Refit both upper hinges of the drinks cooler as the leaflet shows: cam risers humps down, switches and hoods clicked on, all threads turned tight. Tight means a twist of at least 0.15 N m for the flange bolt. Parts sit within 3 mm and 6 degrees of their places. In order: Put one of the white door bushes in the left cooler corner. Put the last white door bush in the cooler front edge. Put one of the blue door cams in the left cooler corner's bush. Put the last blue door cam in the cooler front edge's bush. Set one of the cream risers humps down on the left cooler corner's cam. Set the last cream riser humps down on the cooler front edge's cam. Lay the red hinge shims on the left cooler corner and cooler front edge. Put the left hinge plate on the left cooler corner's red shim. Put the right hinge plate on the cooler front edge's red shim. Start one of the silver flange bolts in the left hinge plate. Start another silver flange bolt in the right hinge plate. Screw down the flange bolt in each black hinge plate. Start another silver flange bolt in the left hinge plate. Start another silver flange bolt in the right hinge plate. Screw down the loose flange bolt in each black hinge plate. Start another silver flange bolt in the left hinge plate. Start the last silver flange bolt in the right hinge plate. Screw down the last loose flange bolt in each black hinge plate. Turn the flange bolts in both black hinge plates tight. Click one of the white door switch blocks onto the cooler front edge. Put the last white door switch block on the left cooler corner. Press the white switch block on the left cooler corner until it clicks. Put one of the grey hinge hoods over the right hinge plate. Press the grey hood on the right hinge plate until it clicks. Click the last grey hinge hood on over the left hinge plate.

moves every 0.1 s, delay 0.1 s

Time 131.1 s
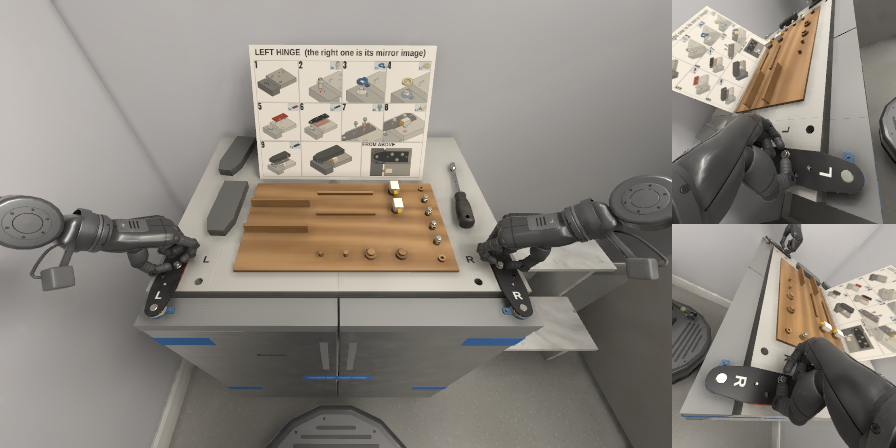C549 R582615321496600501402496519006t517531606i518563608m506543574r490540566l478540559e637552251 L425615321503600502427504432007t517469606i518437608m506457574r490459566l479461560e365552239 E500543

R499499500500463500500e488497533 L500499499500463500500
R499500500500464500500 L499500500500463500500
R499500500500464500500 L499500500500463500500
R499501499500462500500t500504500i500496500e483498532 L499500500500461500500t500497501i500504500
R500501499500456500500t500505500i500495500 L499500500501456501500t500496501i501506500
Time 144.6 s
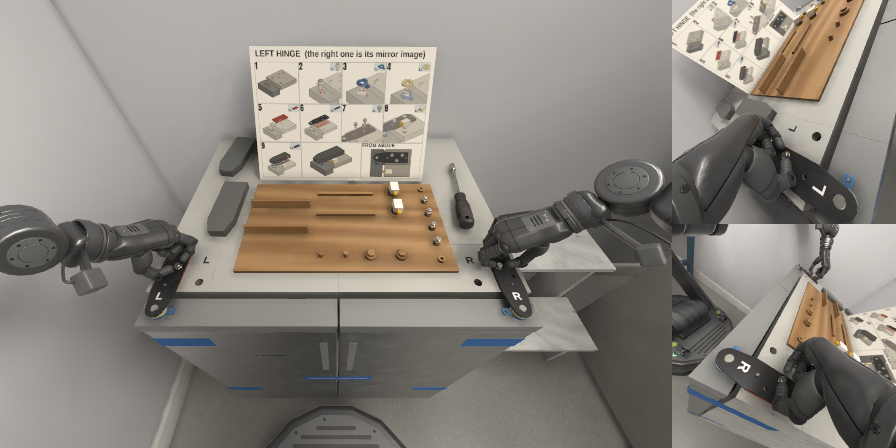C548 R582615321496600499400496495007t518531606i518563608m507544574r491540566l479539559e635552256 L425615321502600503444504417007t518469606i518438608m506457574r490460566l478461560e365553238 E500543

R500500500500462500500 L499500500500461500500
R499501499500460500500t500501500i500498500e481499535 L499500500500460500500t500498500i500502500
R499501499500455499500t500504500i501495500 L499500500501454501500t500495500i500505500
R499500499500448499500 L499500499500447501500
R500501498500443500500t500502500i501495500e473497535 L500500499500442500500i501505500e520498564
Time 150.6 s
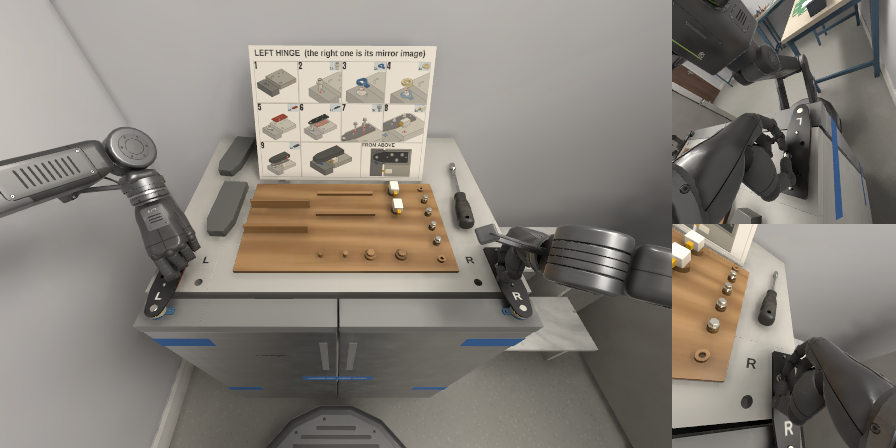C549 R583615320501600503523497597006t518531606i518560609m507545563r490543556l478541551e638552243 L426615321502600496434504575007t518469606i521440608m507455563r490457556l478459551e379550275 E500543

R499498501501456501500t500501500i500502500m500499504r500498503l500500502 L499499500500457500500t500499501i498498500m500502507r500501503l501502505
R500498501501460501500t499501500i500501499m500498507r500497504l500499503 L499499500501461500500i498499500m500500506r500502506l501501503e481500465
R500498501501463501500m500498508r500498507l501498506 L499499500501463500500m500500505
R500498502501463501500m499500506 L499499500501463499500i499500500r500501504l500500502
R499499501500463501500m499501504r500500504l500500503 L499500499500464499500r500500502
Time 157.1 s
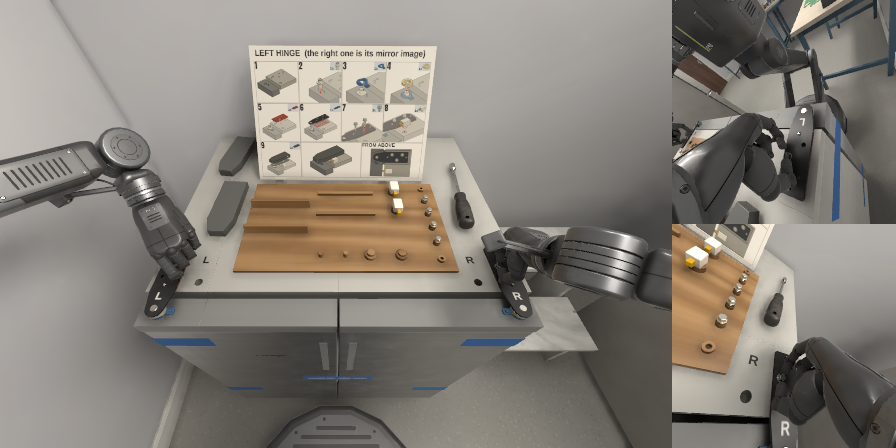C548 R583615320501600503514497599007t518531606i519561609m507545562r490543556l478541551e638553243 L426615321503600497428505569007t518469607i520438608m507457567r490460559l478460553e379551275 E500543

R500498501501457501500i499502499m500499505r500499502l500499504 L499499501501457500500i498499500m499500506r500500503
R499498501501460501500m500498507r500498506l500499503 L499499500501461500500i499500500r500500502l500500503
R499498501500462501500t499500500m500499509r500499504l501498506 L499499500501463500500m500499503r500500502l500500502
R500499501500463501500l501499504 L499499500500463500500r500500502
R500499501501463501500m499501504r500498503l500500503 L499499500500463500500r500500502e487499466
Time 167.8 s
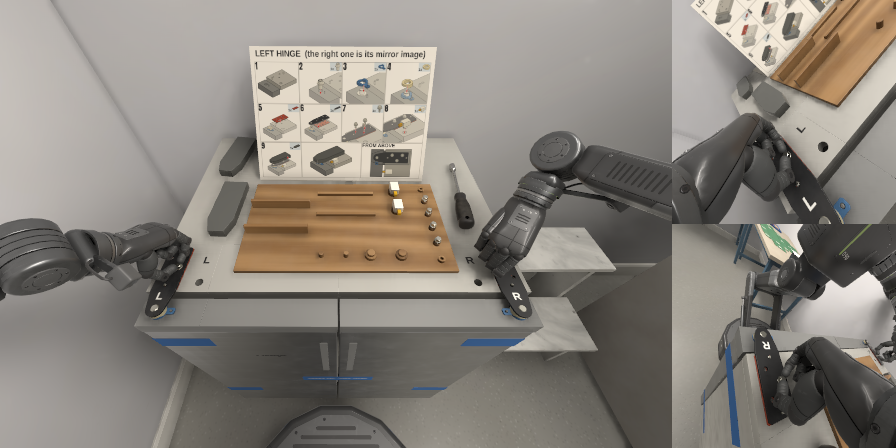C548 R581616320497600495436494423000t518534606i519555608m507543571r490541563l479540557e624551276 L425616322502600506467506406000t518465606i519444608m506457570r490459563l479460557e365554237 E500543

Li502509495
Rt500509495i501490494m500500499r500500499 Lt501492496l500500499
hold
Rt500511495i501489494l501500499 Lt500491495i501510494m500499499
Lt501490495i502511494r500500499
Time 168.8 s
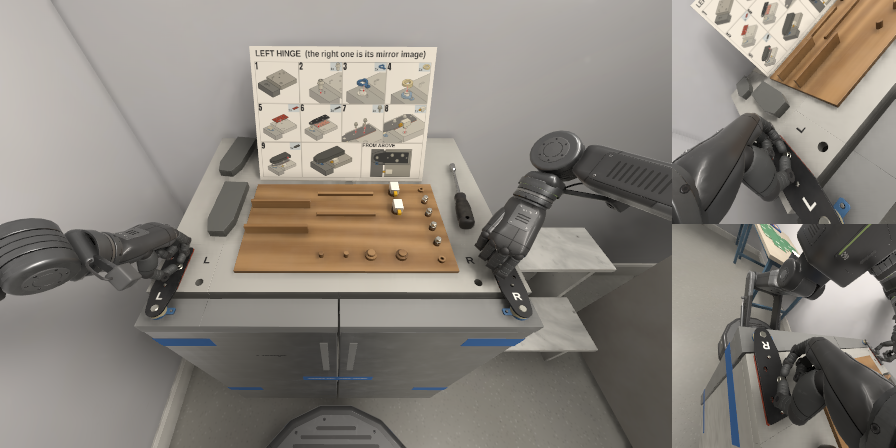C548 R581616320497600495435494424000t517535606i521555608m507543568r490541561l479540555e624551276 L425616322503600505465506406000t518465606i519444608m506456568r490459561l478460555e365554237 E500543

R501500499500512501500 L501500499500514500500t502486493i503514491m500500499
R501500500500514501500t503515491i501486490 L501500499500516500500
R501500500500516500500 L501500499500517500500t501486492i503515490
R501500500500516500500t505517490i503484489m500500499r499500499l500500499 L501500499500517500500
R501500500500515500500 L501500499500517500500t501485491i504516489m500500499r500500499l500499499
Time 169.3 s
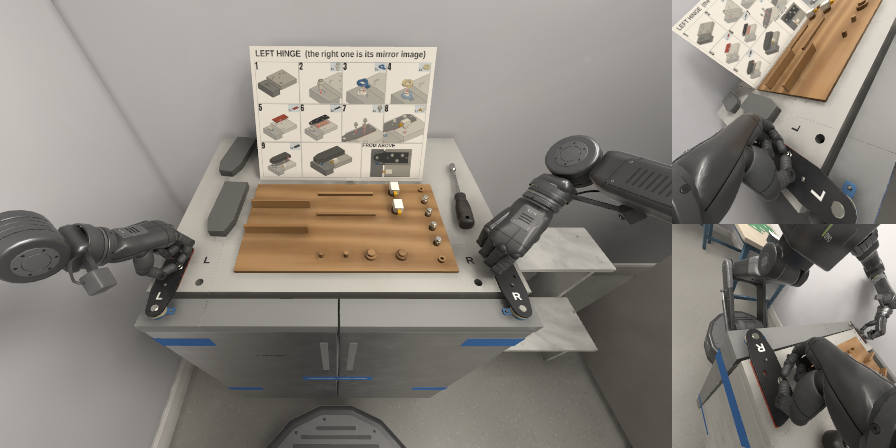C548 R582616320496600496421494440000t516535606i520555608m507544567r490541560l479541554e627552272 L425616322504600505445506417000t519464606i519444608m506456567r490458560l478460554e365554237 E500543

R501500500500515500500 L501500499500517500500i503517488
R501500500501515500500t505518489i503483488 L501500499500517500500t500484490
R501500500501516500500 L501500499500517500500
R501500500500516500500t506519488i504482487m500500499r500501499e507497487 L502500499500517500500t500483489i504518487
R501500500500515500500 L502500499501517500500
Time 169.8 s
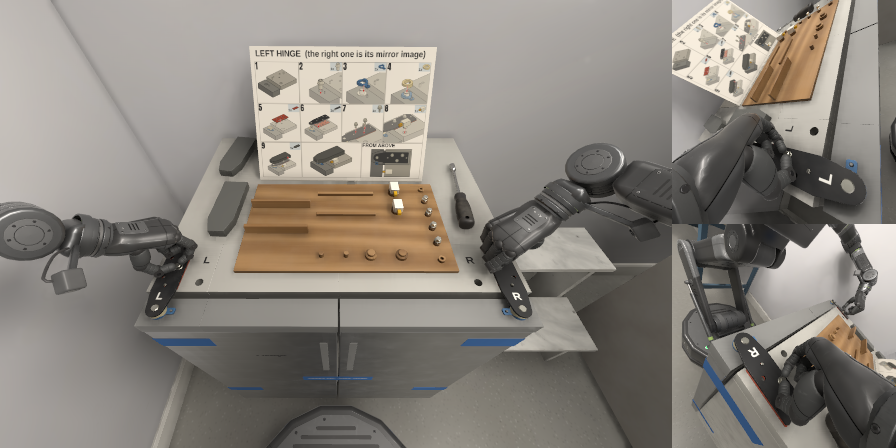C548 R582616320495600497407494465000t515535606i519555608m507544566r490541559l478541554e631552264 L425616322505600503422506438000t520464606i519444608m506456567r490459559l478459554e366554241 E500543

R501500500500515500500t506520487i504481486l500500499 L502500499501517500500t500481488i504519486m500500499r499499499
R501500500500515500500t507521486 L501500499500517500500
R501500500500516500500 L501500499500517500500t500480487i505520485l501500499
R501500500500516500500t507522485i505480485m500500499r500500499 L501500499500517500500
R501500500501516500500 L501500499500517500500t500479486i505521484m500499499r500500499
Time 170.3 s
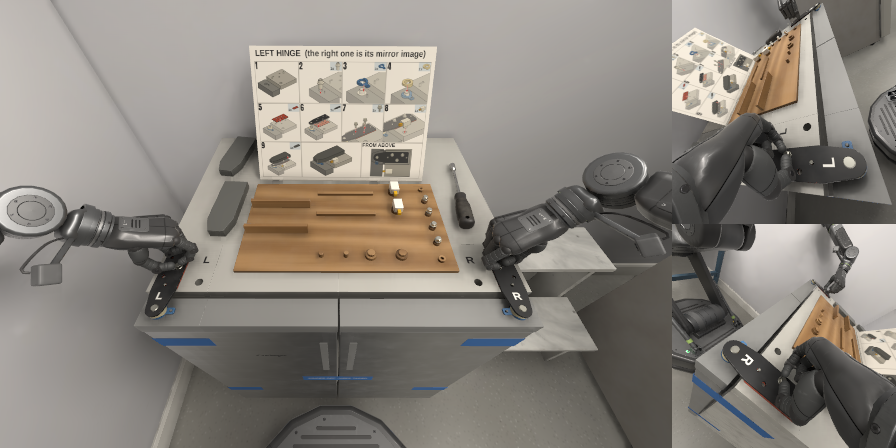C548 R582616320494600498401494487000t515535606i519555609m507544566r490542558l478541553e634552259 L425616322506600502409506459000t520464606i519444608m506456566r490458558l478459553e366555245 E500543

R501500500501515500500t507523484i505479483 L501500499500518501500
R501500500500512501500 L501500498500514500500t500479485i505522483
R501500500500507501500t508524483i506478483l501501499 L501500498500508500500t500478484i505523482
Rt508525482i505478482m500500499r500501499
Lt500477483i506523480m500500499r500499499l500499499
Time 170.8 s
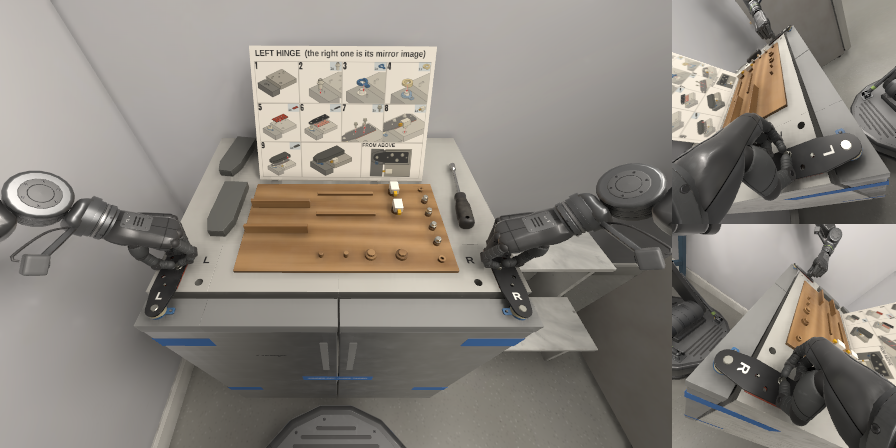C548 R582616320493600500400493506000t514535606i519555609m507544565r490542558l478541552e636552253 L425616322506600501402506479000t520464606i518444609m506455565r490458558l479459553e368555250 E500543

Rt509525481i506477481
Rt507520487i504481486 Lt500481488i505519486r500500499
Rt502507496i501493496 L501499498t500493496i502508496r500501500l500501500
R501498500t500499500i500501500 Lt500501500i500499500m500500501r500501501l500501501
Rt500498500 L501498498t500502500
R501496500t500497500i500502500 L500496499t500500499i499500500
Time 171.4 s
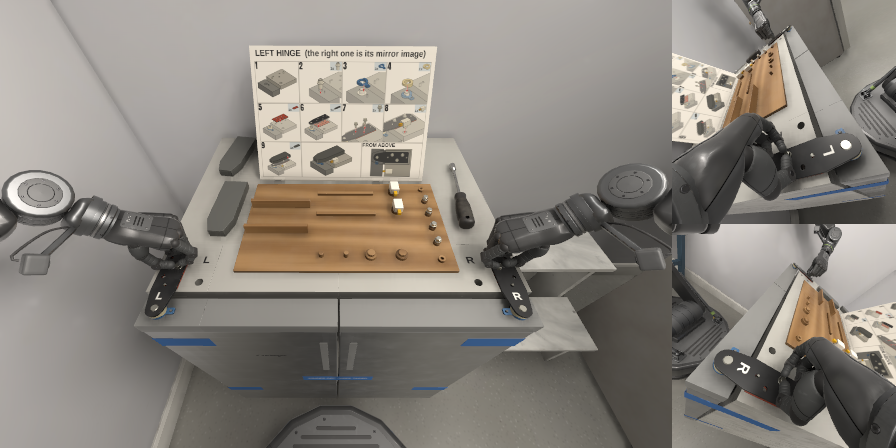C549 R582616320493600500400494506000t515535606i519556609m507544564r490543557l479542552e636552253 L426615322506600500402506480000t520465607i519444609m506455564r490458558l478459552e368555251 E500543

R500490499t500496500i500503500 L500490500t500501500i499499500e499494498
R499484499t500495500i499507499m500500502r500499501l500499501 L501485500501499500500t499504500i499494500m500500502r500500502l501501502
R499477499t501498500i499505499m500499506r500499502l500498504 L507479502500497500500t498505500i499492499m500499504r500502503l501501504
R500475499t502500500m500500506r500497504l500499503 L516478505500495500500i499494499m500501506r500503504
R500482499m500500506r500498507l501498504 L531482511500493500500m500500506r500502504l500500503
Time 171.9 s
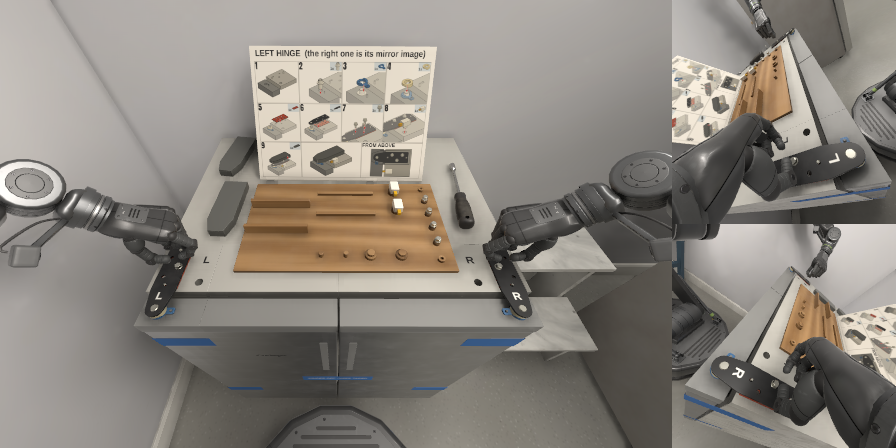C548 R582609321493600500400493506008t515530606i518562608m507543568r490542558l478540554e636551252 L427609322506600501403506477008t518469606i518438608m506455567r490459560l478460555e367553250 E500543

Rt502501500m500500505l501498503 L545490515500491500500m500501505r500500502l500500503
Rl501499503 L553496517500490500500m500500502r500500502l500500502
Rr500500502 L555498518501490500500m500500502r500500502e516495537
Rl500500501 L555499518501490499500m500501501r500500502l501500501e519494538
Rl500500501 L554499518501490499500e523492540
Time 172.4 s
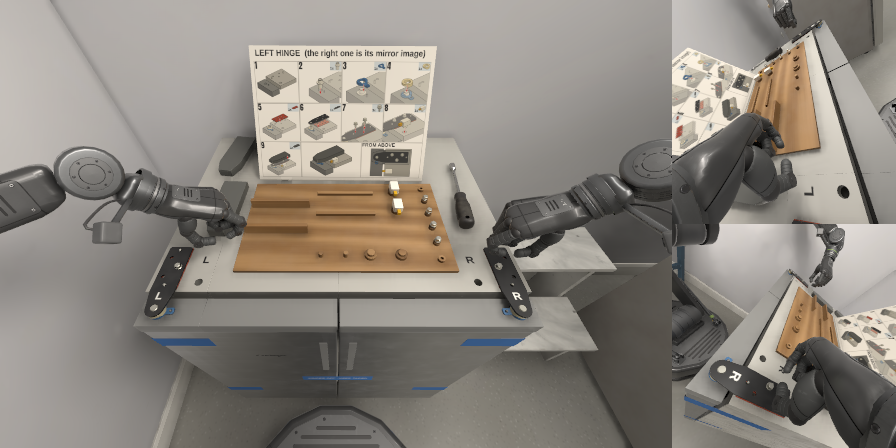C549 R582606320493600500400493506006t517532606i518562608m507543573r490540565l479539558e636551251 L454606331506600502408506461009t518470606i518436608m507456573r490461565l478460559e374551267 E500543

Rl500500501 L553499517500490499500r500499501
L554499517500489499500m500500501
L554498518501489499500
L554499517501490500500e538491539
L554499517501490500500e541492537
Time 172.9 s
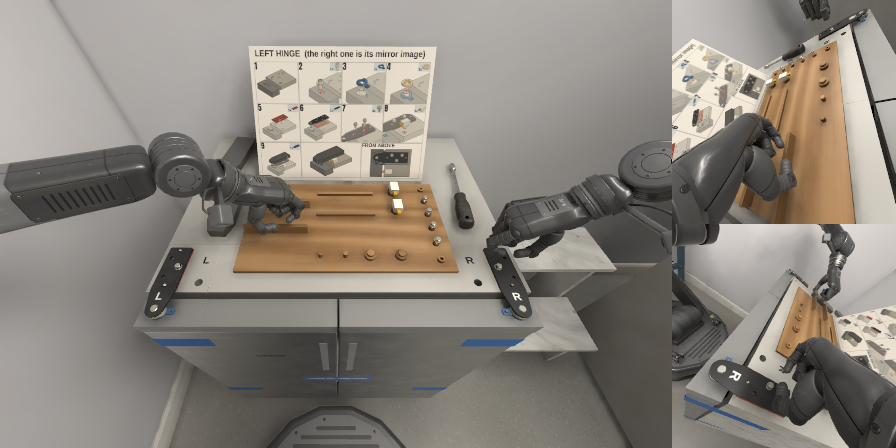C548 R582606320493600500400493506006t517532606i518562608m507543574r490540566l479539559e636551251 L481606340506600503416507445009t518470606i518436608m507457574r490460566l479460559e390548288 E500543

L553499518501489500500e545495535
L553499518501489499500e547498532
L553499518500490499500e550499529
L553498518500490499500e554499526
L553499517501490500500
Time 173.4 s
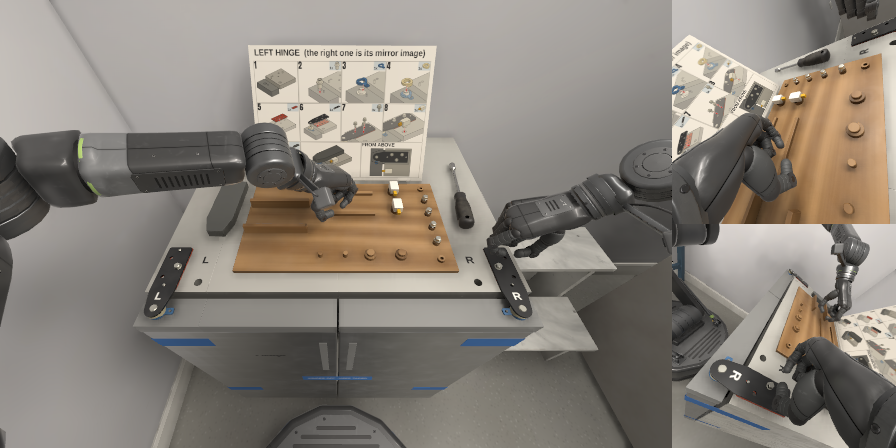C549 R582606320493600500400493506006t517532606i518562608m507543574r490540566l479539559e636551251 L505606349506600504426507433009t518470606i518436608m507457574r490460566l479460559e409546301 E500543

L553499517501489499500
L553499517501489499500
L553499518501490500500
L552499518501490500500e563503505
L550499517501490499500e561509501
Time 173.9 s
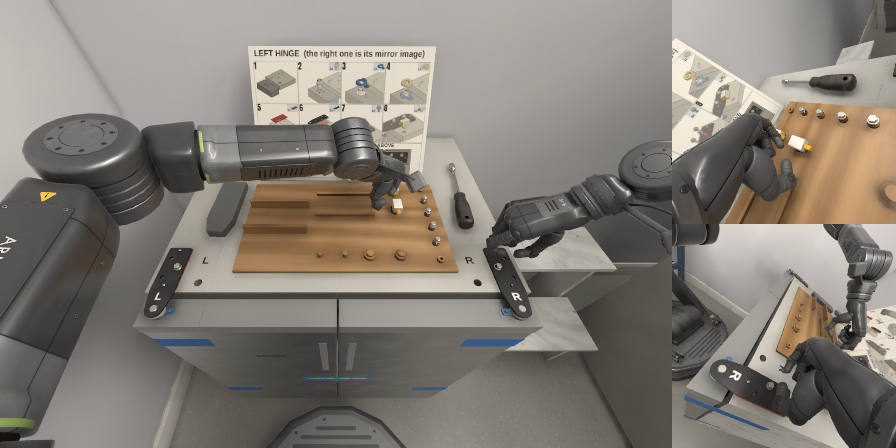C549 R581606320493600500400493506006t517532606i518562608m507543574r490540566l479539559e636551251 L533606358505600505439507421009t518470606i518436608m507457574r490460566l479460559e438548309 E500543

L546499515501491499500e558520497
L538503512501493500500e550525494
L528504510501494500500e543518493
L516507506
L508507503
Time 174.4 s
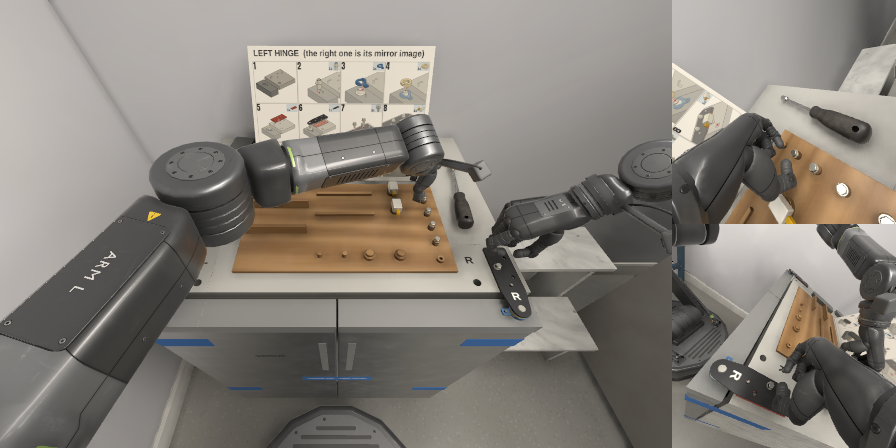C549 R581606320493600500400493506006t517532606i518562608m507543574r490540566l479539559e635551251 L553607365504600507450508414009t518470606i518436608m507457574r490460566l479460559e466556307 E500543

L502506501
hold
hold
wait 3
R499498499 L498498499
hold
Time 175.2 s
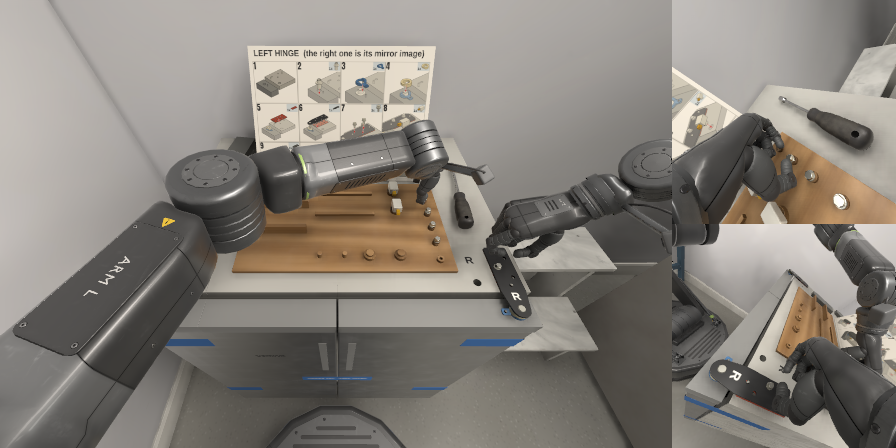C549 R581606320493600500400493506006t517532606i518562608m507543574r490540566l479539559e636551251 L554609365504600507450508414009t518470606i518436608m507457574r490460566l479460559e468557307 E500543

hold
hold
L499500499
L498502499
L498504499
L498504499
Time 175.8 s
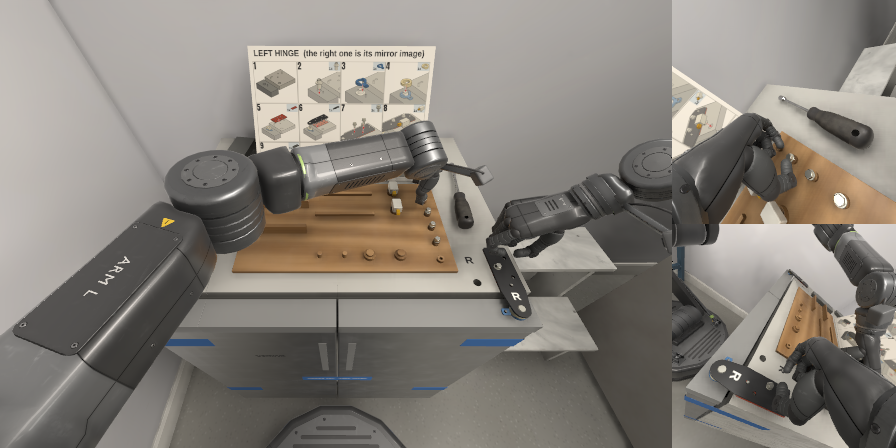C549 R581606320493600500400493506006t517532606i518562608m507543574r490540566l479539559e636551251 L554610365505600507450508414009t518470606i518436608m507457574r490460566l479460559e467558307 E500543

L499503499
L499503499
L499503499
L499504499
hold
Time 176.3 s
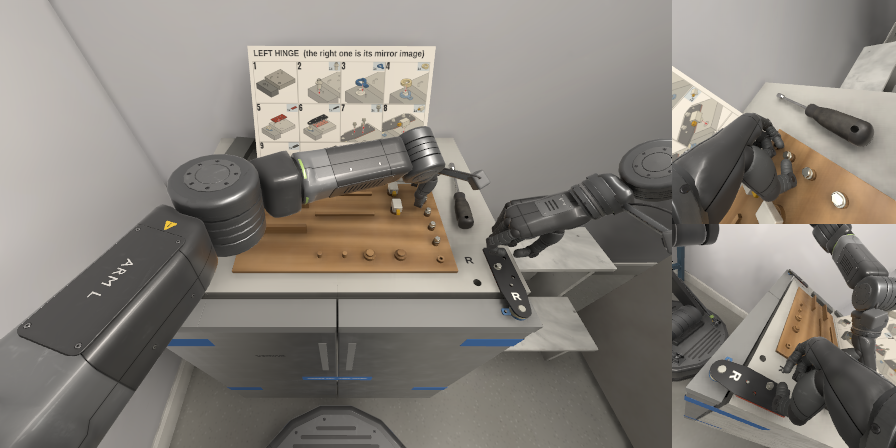C549 R581606320493600500400493506006t517532606i518562608m507543574r490540566l479539559e636551251 L554613366504600507450508414009t518470606i518436608m507457574r490460566l479460559e467559307 E500543

hold
L499499499
Lt500495500i501505500
hold
Li501505500
Li501505500
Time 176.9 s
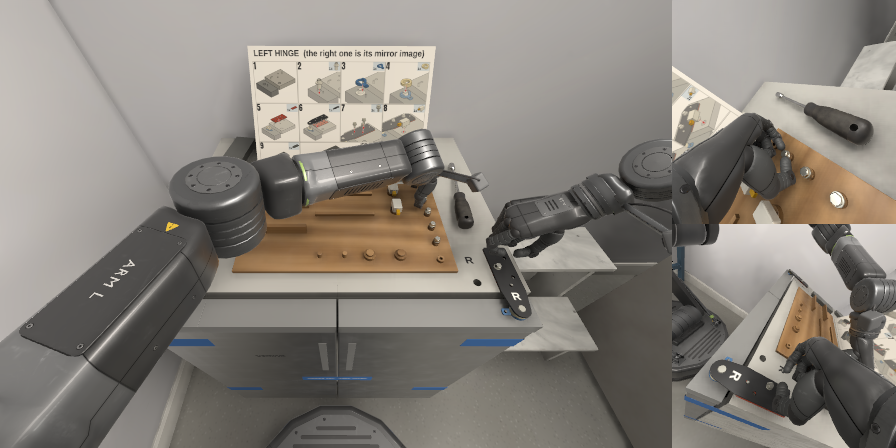C549 R581606320493600500400493506006t517532606i518562608m507543574r490540566l479539559e636551251 L554613366504600507450508414003t518466606i518440608m507457575r490460566l479460559e467559307 E500543

Lt500503500i500505500
Li500503500
Lt500499498i500502498m500500499
Lt500495498i500503497m500500497r500500497l500500498
Lt500493498i501505497
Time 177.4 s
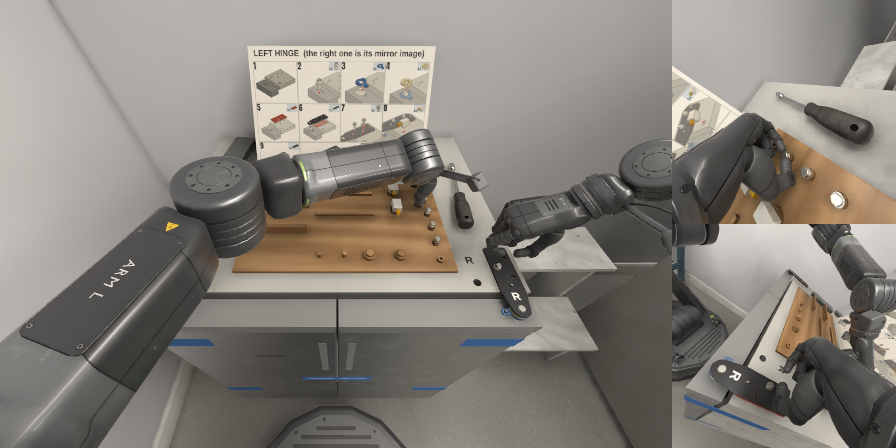C549 R581606320493600500400493506006t517532606i518562608m507543574r490540566l479539559e636551251 L554613366504600507450508414002t518467606i519443608m507457574r490460565l479460559e467559306 E500543

Lm500500497r500500497l500500497
Lt501494497i502507496m500500497r500500497
Li501507496m500500497r500500497l501500498
Lm500500497l501499498
L499498498t501493497i501508496m500500497r500499498l500499498
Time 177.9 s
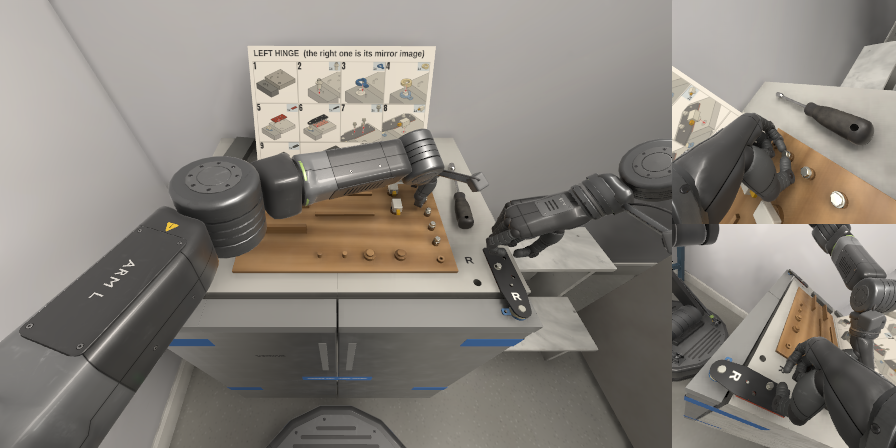C549 R581606320493600500400493506006t517532606i518562608m507543574r490540566l479539559e636551251 L554613366505600507450508414001t518466606i519444608m507456569r490460561l479460555e467559307 E500543

L499494498
R498499499t500499500i500501500 L499489499m500500497r500499498l500500498
R493498502 L499485499
R485498506500499500500 L497482498500499500500
R475499511500497500500e492495522 L488481496500497500500m500499499r499499499l500499499
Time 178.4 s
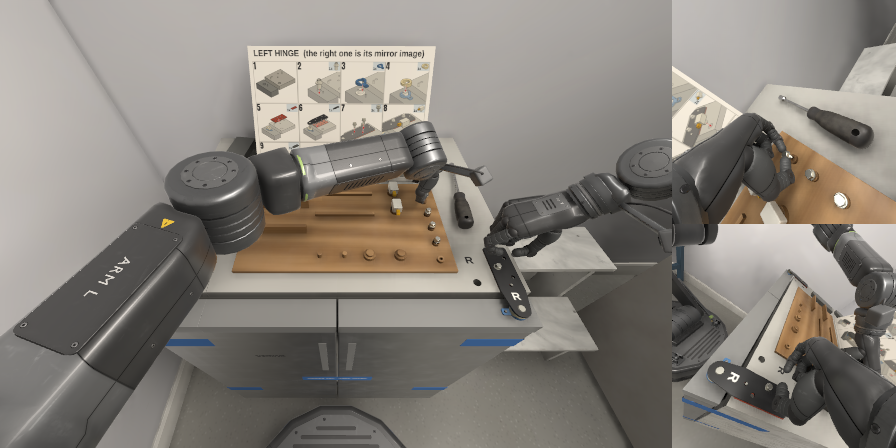C549 R579606321493600500400493506007t517531606i518563608m507543574r490540566l479539559e635551252 L554609365504600507450508414001t518466606i519444608m507456565r490459558l479460553e467558307 E500543

R467499516500496500500e488494530 L477481493500495500500
R458499520500496501500e484495536 L461487488500492500500
R454500522500496501500e480498539 L449493485500490500500e452490507
R458501520501496501500e480499535 L442497483500490500500e445491503
R467502515501497501500 L441498482500490500500e446493499
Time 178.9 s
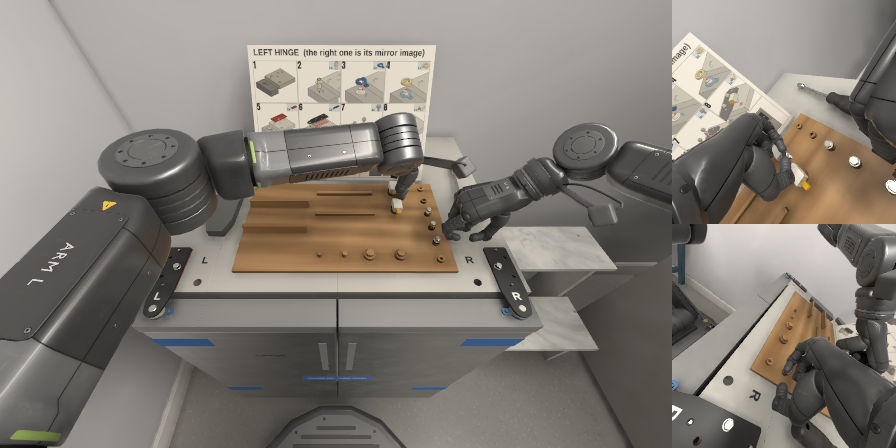C549 R561606330492600499400492499007t517531606i518563608m507543574r490540566l479539559e629548267 L537603361504600508461509408002t518466606i519444608m507455564r490458558l478459552e452552309 E500543

R480506509 L441499481499490500500e448496496
R489508504 L442499481499490501500e450497493
R496506501 L443499482499490501500e454497491
L442500482499489501500e453498488
L441500482499489500500e452498484
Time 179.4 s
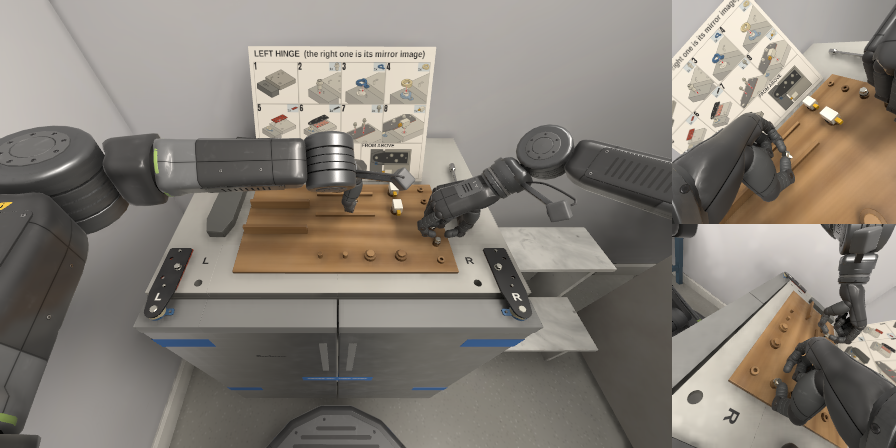C549 R554609334491600499400491497007t517531606i518563608m507543574r490540566l479539559e624549275 L509603352502600509478509403002t518466606i519444608m507455564r490458558l478459552e426550307 E500543

R499498499 L440499482500490500500e454498481
L440499482500490501500e454499478
L441500482499490501500e455500475
L443499483499490500500e458500472
L442499483500490500500e458500468
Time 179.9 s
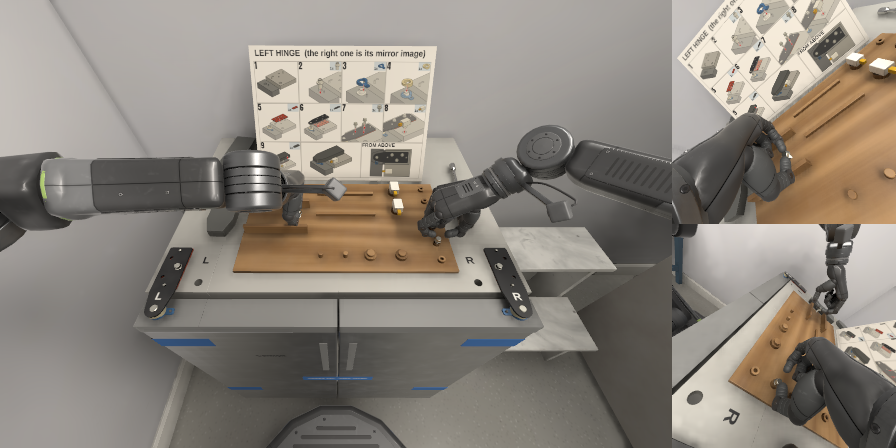C548 R554609334491600500400491497007t517531606i518563608m507543574r490540566l479539559e624549275 L477603343501600509497509400002t518466606i519444608m507455564r490458558l478459552e398549294 E500543

L442500482500490501500e460501466
L442500482499490501500e463501463
L442500483499489500500e462501458
L443499483500490500500e467501456
L443500483500490500500e469502453
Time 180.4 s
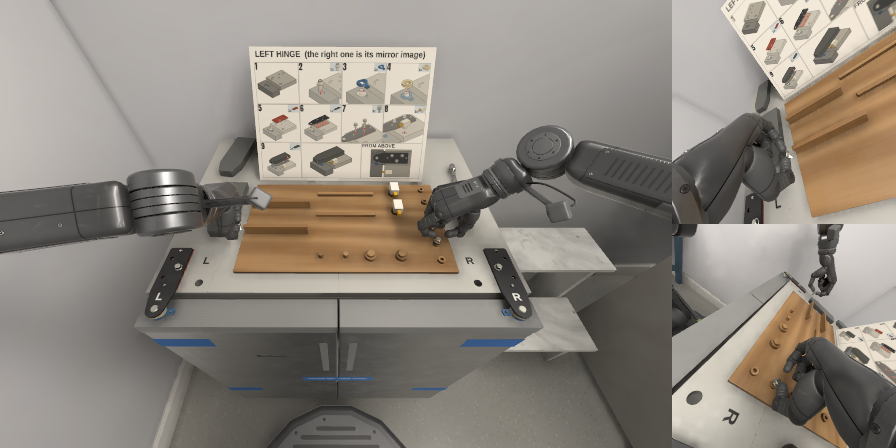C548 R554609334491600500400491497007t517531606i518563608m507543574r490540566l479539559e624549276 L451603336499600509513509401002t518466606i519444608m507455564r490458558l478459552e382550279 E500543

L443499483500490500500
L445502483500490500500
L449506484500490501500
L461511488499492501500
L474516492499494500500
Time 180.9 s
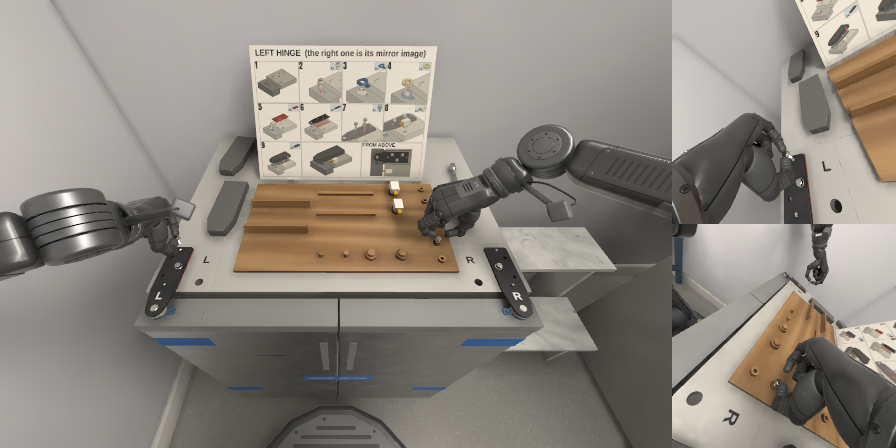C548 R554609334492600500400492497007t517531606i518563608m507543574r490540566l479539559e624549276 L422605328498600508531509405002t518466606i519444608m507455564r490458558l478459552e368552251 E500543

L487517496500497500500
L495515498
L500508499
hold
L501499499
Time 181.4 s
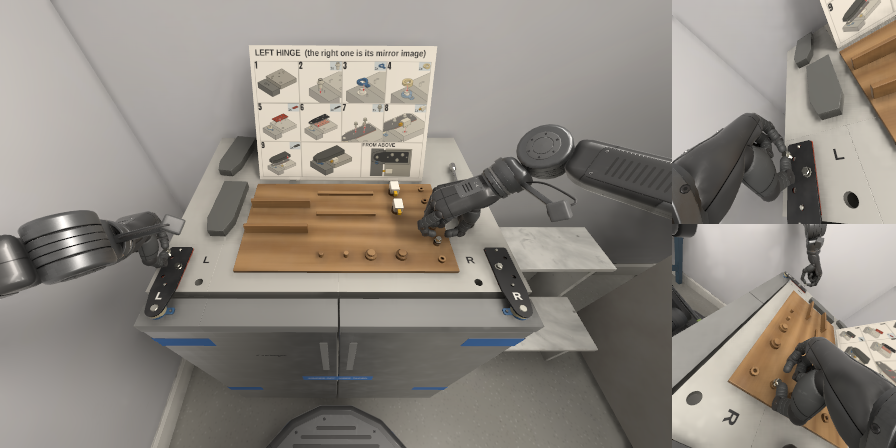C549 R554609334492600499400492497007t517531606i518563608m507543574r490540566l479539559e624549276 L418612326498600508534509406002t518466606i519444608m507455564r490458558l478459552e367554249 E500543

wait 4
L501499500
R501499500
L501499499
hold
hold
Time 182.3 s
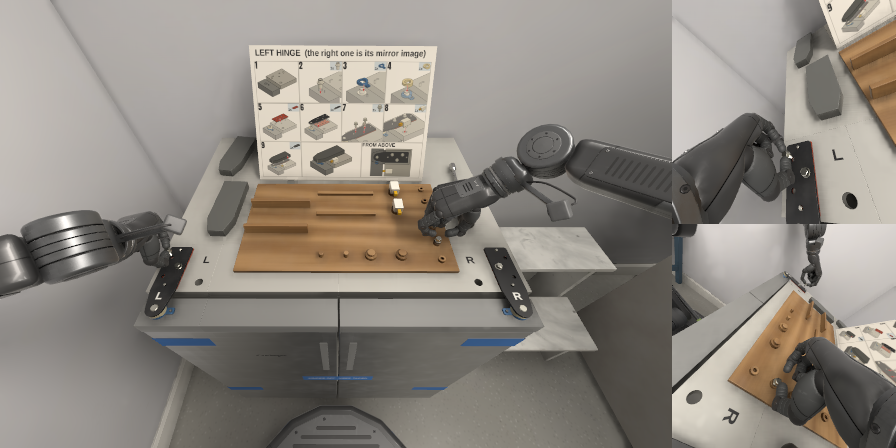C549 R555609335492600499400492497007t517531606i518563608m507543574r490540566l479539559e624549276 L419612327497600508534509406002t518466606i519444608m507455564r490458558l478459552e367554249 E500543

hold
R500500499500501500500 L500499499499500501500
R500503499500502500500 L500500500498500502500
R501505499500503500500 L500501500498500503500
R501505499 L500502500
R500504499 L500503499499500502500
